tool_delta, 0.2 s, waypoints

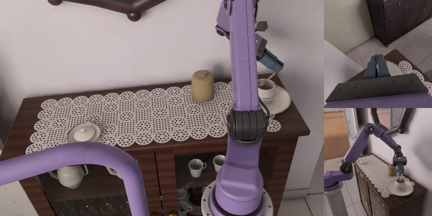R 330 620 905, 77 55 -33, -40 0 -92, 10. Camera 771, -5 65 76, 100 8 0

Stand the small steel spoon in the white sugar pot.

R467501520500500500490
